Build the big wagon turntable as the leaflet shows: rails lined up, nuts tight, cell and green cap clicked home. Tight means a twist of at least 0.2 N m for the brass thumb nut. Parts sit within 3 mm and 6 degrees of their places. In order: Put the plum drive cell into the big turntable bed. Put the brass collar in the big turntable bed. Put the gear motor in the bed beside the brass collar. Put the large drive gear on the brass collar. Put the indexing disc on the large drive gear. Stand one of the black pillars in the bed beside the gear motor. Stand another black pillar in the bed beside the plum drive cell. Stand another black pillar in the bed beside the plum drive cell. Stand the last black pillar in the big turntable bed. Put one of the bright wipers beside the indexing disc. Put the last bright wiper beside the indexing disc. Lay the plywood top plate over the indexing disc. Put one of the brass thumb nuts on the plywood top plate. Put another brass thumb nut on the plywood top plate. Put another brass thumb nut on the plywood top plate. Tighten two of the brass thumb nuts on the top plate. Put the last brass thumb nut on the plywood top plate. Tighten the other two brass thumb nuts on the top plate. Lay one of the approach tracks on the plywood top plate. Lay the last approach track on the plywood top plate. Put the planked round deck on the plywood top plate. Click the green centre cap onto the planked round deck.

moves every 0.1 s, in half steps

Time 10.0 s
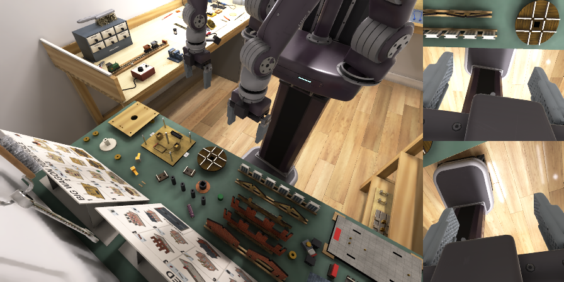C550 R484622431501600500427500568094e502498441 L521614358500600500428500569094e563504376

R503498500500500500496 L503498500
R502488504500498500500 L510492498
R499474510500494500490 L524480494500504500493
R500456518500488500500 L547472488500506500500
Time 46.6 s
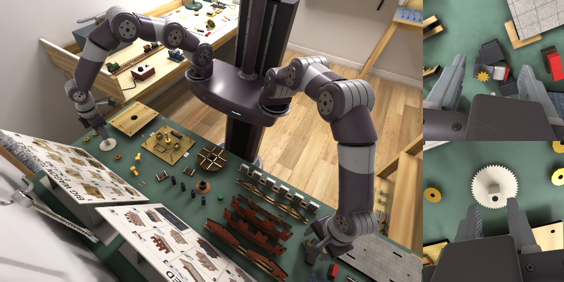C550 R381670399500600500423500564033e425568429 L580678295500600500537500407065e571575345

L501530504
L501514502498500501500
L501502502
hold
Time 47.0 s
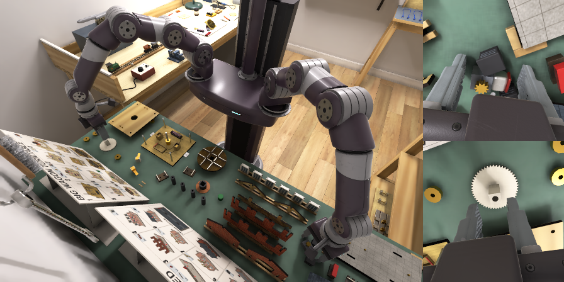C550 R381670399500600500423500564033e425568429 L580683295500600500537500407065e572578344

L500498503500500500471
hold
hold
hold
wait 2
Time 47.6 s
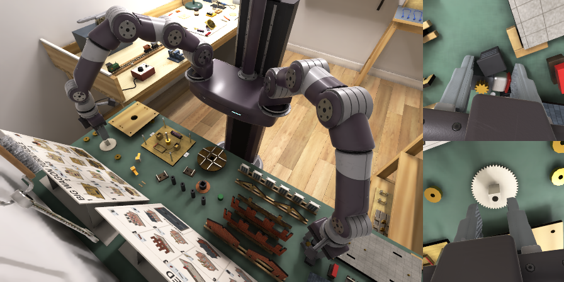C550 R381670399500600500423500564033e425568429 L580683295500600500537500407047e572578344

L498496507
L496492511
L496482508
L498468504
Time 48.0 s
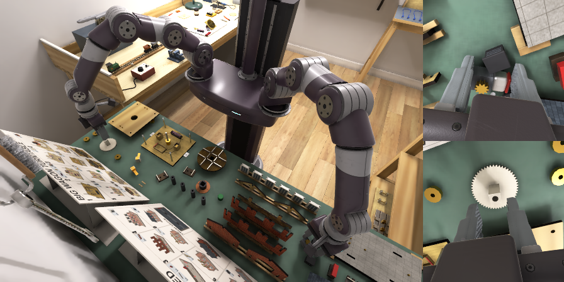C550 R381670399500600500423500564033e425568429 L580680296500600500537500407047e571576345

L498452504
L494440508500504500500
L478432529500516500500
L458432553501526502500
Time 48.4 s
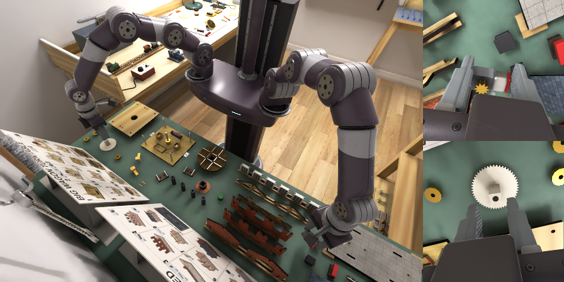C550 R381670399500600500423500564033e425568429 L577668300500600499529499404047e569566350

L441450573503536500500
L431472586503544500500
L427490590503548500500
L427496590501548502500
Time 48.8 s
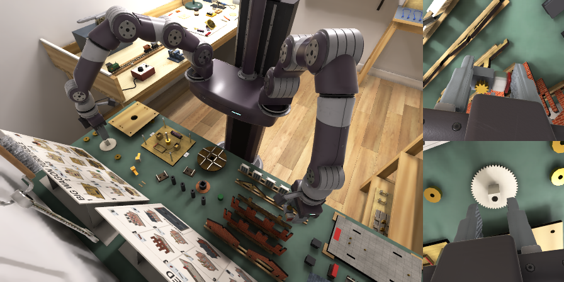C550 R381670399500600500423500564033e425568429 L562663317500600499498499400047e561554362

L427498590501548502500
Re500504500 L428498592501548502500e463468539
L427498593504548502500
L428498592503546503500
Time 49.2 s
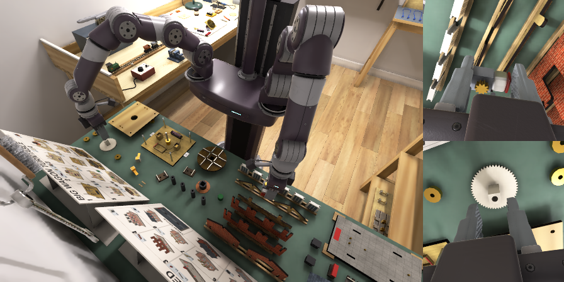C550 R381670399500600500423500564033e426568429 L546663336500600500463500407047e553547371

L428500589501546502500
L427500590501548502500
L423498586501550502500
L419498581503550503500
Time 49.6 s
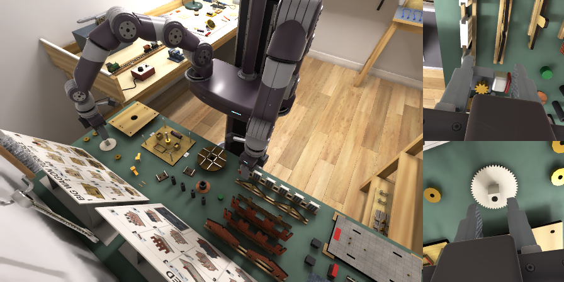C550 R381670399500600500423500564033e426568429 L529663354501600499433500426047e544543381

L413500573504548502500
L408500567504550502500
L401500560503550503500
L398500552503550503500
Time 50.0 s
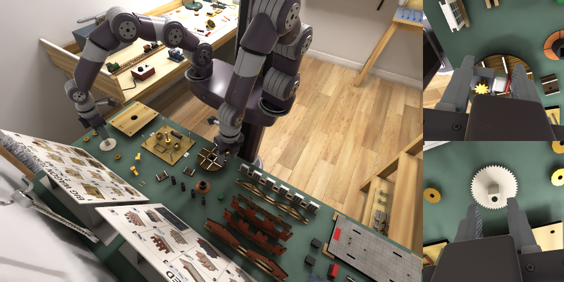C550 R381670399500600500423500564033e426568429 L509663367501600500411501455047e534544388

L394500545503548503500
L393498540503548503500
L390500537503548503500
L392500536501548502500
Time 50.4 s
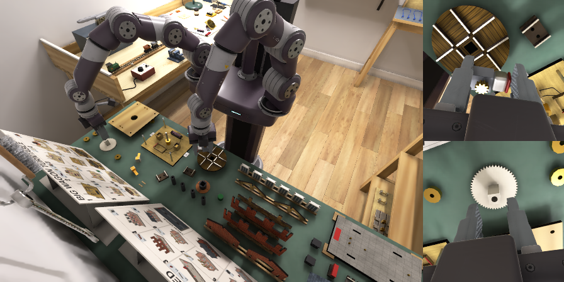C550 R381670399500600500423500564033e426568429 L485663375501600500401501488047e521547393

L392500536501548502500
L392500536503546503500
L392500536503546503500
L392502536500548503500
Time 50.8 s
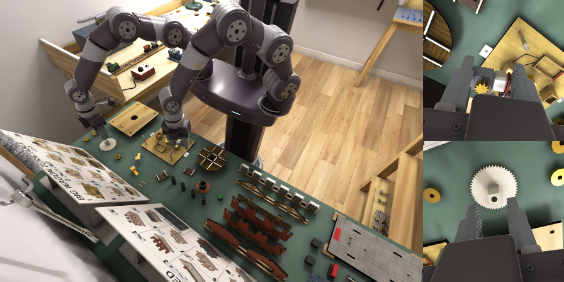C550 R381670399500600500423500564033e426568429 L462663382501600500403501523047e509554397

L391506534500548503500
L395516533503546503500
L412534529503540503500
L434550524500530503500
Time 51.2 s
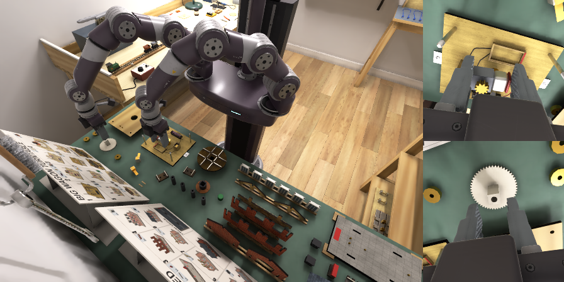C550 R381670399500600500423500564033e426568429 L442668389502600500414501552047e496566400

L460552515500518503500
L482542507500508503500
L495522504
L501506502
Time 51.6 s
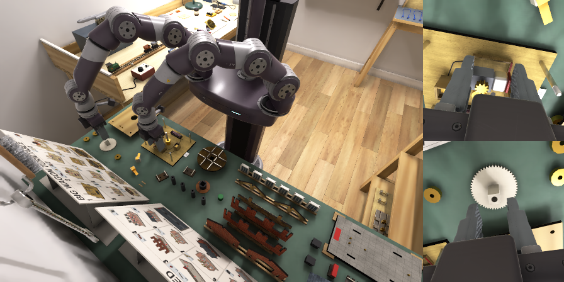C550 R381670399500600500423500564033e426568429 L437675390500600500417500556047e491574401

L503500500
hold
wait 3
L504498499
hold
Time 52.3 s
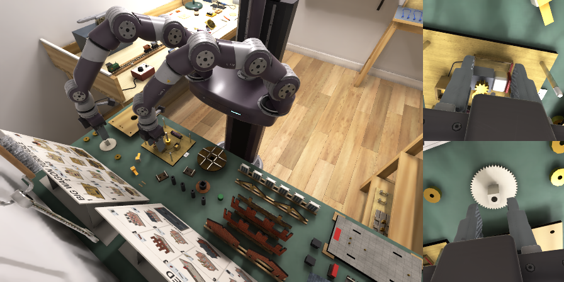C550 R381670399500600500423500564033e426568429 L438675390500600500417500556047e490575401

hold
hold
L502506499
L500514500498502501500
L500514500
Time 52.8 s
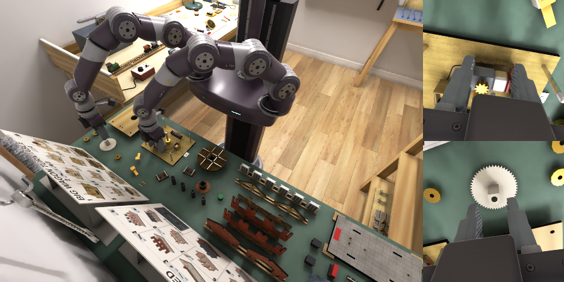C550 R381670399500600500423500564033e426568429 L438678390500600500418501557047e490576400

L501508502500500503500
L503506500
L503506500
L503506500
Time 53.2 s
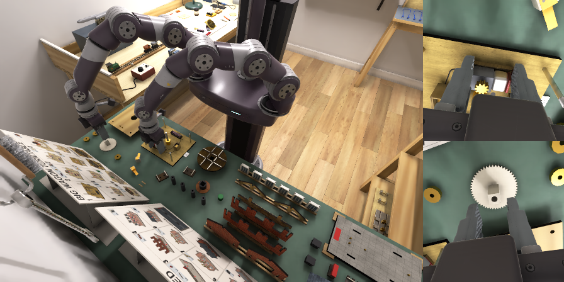C550 R381670399500600500423500564033e426568429 L437679390499600500418500557047e490577400

L503508500
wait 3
L503500500
L503502500
hold
L503504500
hold
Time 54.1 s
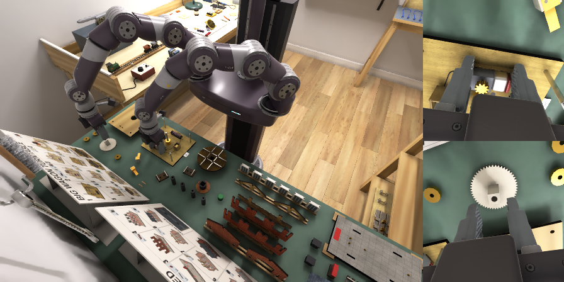C550 R381670399500600500423500564033e426568429 L437680390500600500418500557047e489578400

hold
R500512500500502500500 L503502500498500501510
R500526500499504498500 L503500500498500501509
R500538500 L501498502
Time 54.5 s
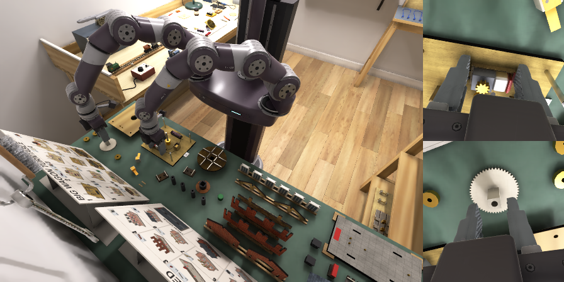C550 R381674399501600500425501566033e425570429 L438681389499600499418500557056e489578400

R501544502 L501496502
R503538503 L501484502
R503526500500500503474 L503470500
R503514500 L503460500
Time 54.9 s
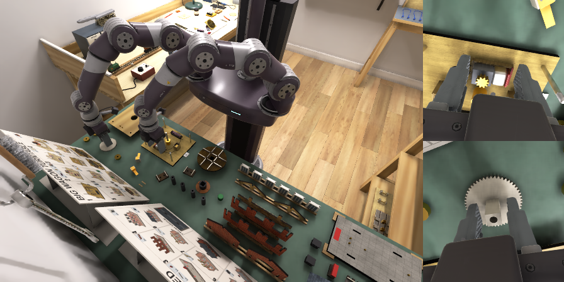C550 R381682399500600500425500566019e422576428 L437677390499600499418500557056e490576401

L503456500
L503460500
L501470502
L503484500
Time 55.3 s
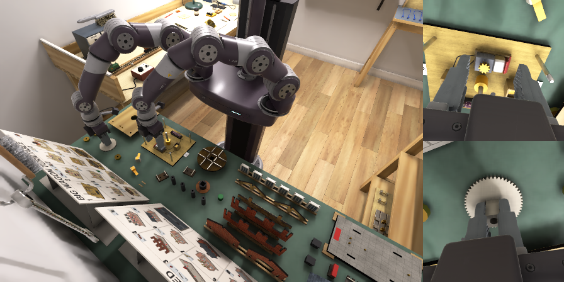C550 R381682399500600500425500566015e422576427 L437669390499600499418500557056e492571401

L503494500
hold
hold
R503476500 L509482495
R503454500 L520468486
